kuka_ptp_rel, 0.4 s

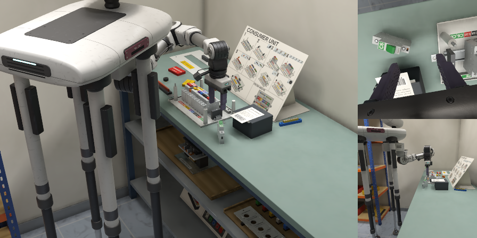R joints -7 97 74 134 73 96 79, 399 -291 127, 0 0 -100, 46 89 0, 61. Torso joints 613. Base. Camera -1208 -1036 1077, 75 43 -50, 48 -87 -3

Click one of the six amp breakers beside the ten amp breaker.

PTP_REL {A1 9.19, A2 -1.34, A3 0.48, A4 -1.83, A5 1.43, A6 0.87, A7 19.39}
